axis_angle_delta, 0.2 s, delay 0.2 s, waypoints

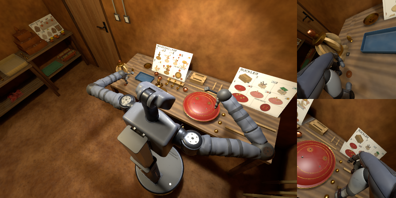R 470 -240 312, 0 0 -100, 100 0 0, 61, tips 15 -5 124, 15 98 126, 6 44 75, -10 40 66, -21 39 59. L 402 638 108, 0 0 -100, -70 -71 0, 29, tips 15 -16 107, 16 -77 108, 6 -43 74, -10 -40 66, -21 -39 59. Base. Camera -213 -275 1165, 41 44 -80, 60 -79 -12

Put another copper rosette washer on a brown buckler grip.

right position: 0.0 0.0 0.0; rotation: 0.58 -0.76 -0.29 0.2; gripper: 6.1; thumb: 0.0 0.0 0.0; index: 0.0 0.0 0.0; middle: 0.0 0.0 0.0; ring: 0.0 0.0 0.1; little: 0.1 0.0 -0.1
left position: 0.2 6.8 -6.9; rotation: 0.01 -0.13 0.99 2.7; gripper: 3.0; thumb: 0.0 0.0 0.0; middle: 0.0 0.0 -0.1; ring: 0.0 0.0 0.0; little: 0.1 0.0 0.0
base: 0.0 0.0 -0.1
